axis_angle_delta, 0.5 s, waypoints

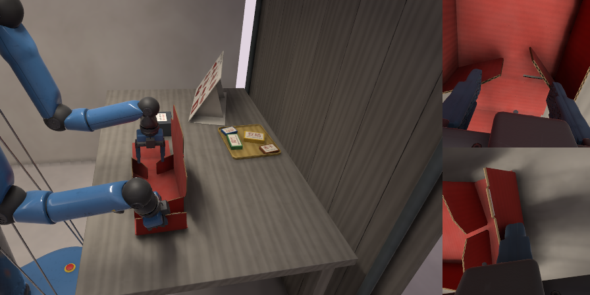R 487 -192 79, 30 34 -89, 1 -93 -36, 0. L 476 139 86, -1 1 -100, -100 2 1, 79. Base. Camera 431 -904 843, 25 79 -56, 97 -25 8

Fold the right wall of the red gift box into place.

right position: -0.1 5.9 2.9; rotation: -1.00 -0.03 0.02 17.0; gripper: 4.1
left position: 0.0 0.0 -1.0; rotation: -0.63 -0.65 0.43 0.8; gripper: 7.8
base: 0.0 0.0 0.0
